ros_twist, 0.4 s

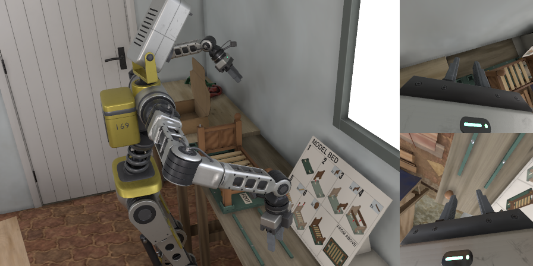R 303 -517 82, 0 0 -100, 78 63 0, 45. L 500 294 316, 56 -32 -76, -50 -87 0, 33. Base. Camera -134 -1393 933, 22 87 -44, 96 -28 -6

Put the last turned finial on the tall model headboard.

right_twist: {linear: {x: -0.069, y: -0.133, z: -0.050}, angular: {x: 0.00, y: 0.02, z: 0.80}}
right_gripper: {position: 0.045}
left_twist: {linear: {x: 0.000, y: 0.000, z: 0.000}, angular: {x: 0.00, y: 0.00, z: 0.00}}
left_gripper: {position: 0.033}
cmd_vel: {linear: {x: 0.000, y: 0.000}, angular: {z: 0.000}}
